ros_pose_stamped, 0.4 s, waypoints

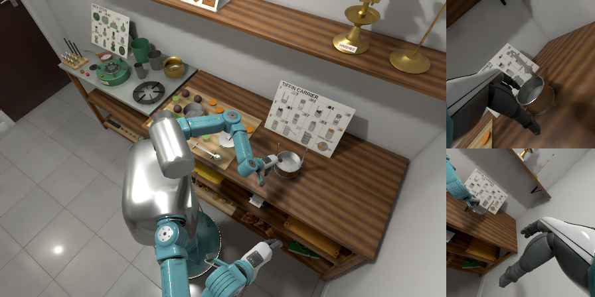R 382 -361 417, 23 13 -97, 84 48 26, 96, tips 15 -12 123, 21 106 124, 4 106 125. L 554 102 128, 28 16 -95, -82 -48 -32, 61, tips 15 6 124, 15 -96 126, 6 -44 74. Base. Camera 281 -536 1296, 3 56 -83, 99 -12 -5
right_pose: {position: {x: 0.3818, y: -0.3605, z: 0.4175}, orientation: {x: 0.496, y: 0.858, z: 0.113, w: 0.068}}
right_gripper: {position: 0.0960}
right_thumb: {thumb_x: 0.0150, thumb_y: -0.0120, thumb_z: 0.1231}
right_index: {index_x: 0.0212, index_y: 0.1056, index_z: 0.1243}
right_middle: {middle_x: 0.0041, middle_y: 0.1063, middle_z: 0.1253}
left_pose: {position: {x: 0.5541, y: 0.1022, z: 0.1280}, orientation: {x: -0.856, y: 0.491, z: -0.084, w: 0.140}}
left_gripper: {position: 0.0613}
left_thumb: {thumb_x: 0.0148, thumb_y: 0.0065, thumb_z: 0.1244}
left_index: {index_x: 0.0149, index_y: -0.0957, index_z: 0.1257}
left_middle: {middle_x: 0.0062, middle_y: -0.0438, middle_z: 0.0744}
base: {forward: 0.0000, left: 0.0000, turn_left: 0.000}

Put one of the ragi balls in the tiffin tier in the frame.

right_pose: {position: {x: 0.3816, y: -0.3605, z: 0.4177}, orientation: {x: 0.496, y: 0.858, z: 0.113, w: 0.068}}
left_pose: {position: {x: 0.5161, y: 0.1925, z: 0.1395}, orientation: {x: -0.905, y: 0.397, z: -0.087, w: 0.123}}
left_gripper: {position: 0.0465}
left_thumb: {thumb_x: 0.0149, thumb_y: -0.0046, thumb_z: 0.1241}
left_index: {index_x: 0.0149, index_y: -0.0859, index_z: 0.1256}
left_middle: {middle_x: 0.0061, middle_y: -0.0438, middle_z: 0.0743}
base: {forward: -0.0002, left: 0.0000, turn_left: 0.000}
